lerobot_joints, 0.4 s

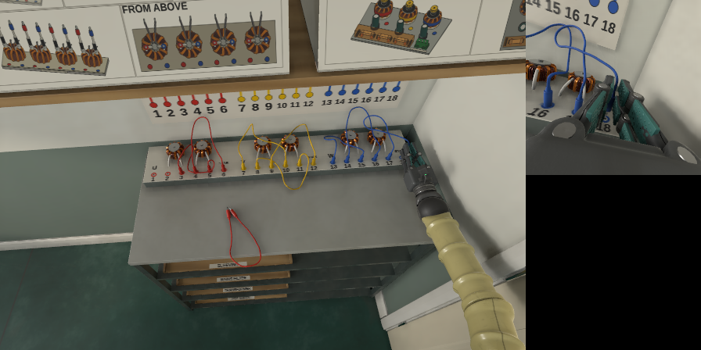R joints 89 59 67 67 77 -23 20, 1041 -568 89, 96 27 -1, 27 -96 0, 11. Torso joints 590. Base. Camera 302 -233 965, 53 13 -84, 20 -98 -3
{"j1.pos": 88.7, "j2.pos": 58.6, "j3.pos": 67.4, "j4.pos": 67.2, "j5.pos": 76.9, "j6.pos": -23.1, "j7.pos": 20.3, "grip.pos": 9, "t1.pos": 589.7, "forward.pos": 0.0, "left.pos": 0.0, "turn_left.pos": 0.0}

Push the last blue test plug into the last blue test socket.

{"j1.pos": 87.8, "j2.pos": 58.2, "j3.pos": 67.5, "j4.pos": 66.7, "j5.pos": 77.3, "j6.pos": -23.9, "j7.pos": 19.8, "grip.pos": 6, "t1.pos": 589.7, "forward.pos": 0.0, "left.pos": 0.0, "turn_left.pos": 0.0}
